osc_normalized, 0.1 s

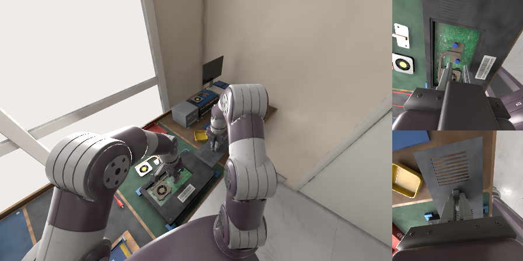R 416 -333 875, -1 1 -100, -92 -40 0, 13. L 351 -83 872, 0 0 -100, -92 -40 0, 26. Base. Camera 15 -36 1484, 64 -30 -71, -43 -91 0

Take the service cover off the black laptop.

[0.014, -0.135, -0.005, 0.000, 0.000, 0.000, 1.00, 0.000, 0.000, 0.000, 0.000, 0.000, 0.000, 0.45, 0.000, 0.000, 0.000]
